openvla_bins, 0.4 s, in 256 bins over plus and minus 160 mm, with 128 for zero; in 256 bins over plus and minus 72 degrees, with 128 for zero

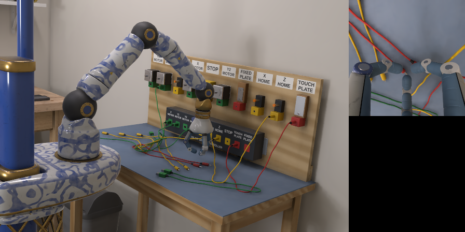R 98 150 1761, -7 97 22, 97 12 -21, 17, tips 0 -17 132, 14 8 133, -14 8 133. Base. Camera 582, 7 -97 -23

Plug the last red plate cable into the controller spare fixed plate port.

125 155 137 128 126 128 31 128 128 128 128 128 128 128 128 128 128 128 128
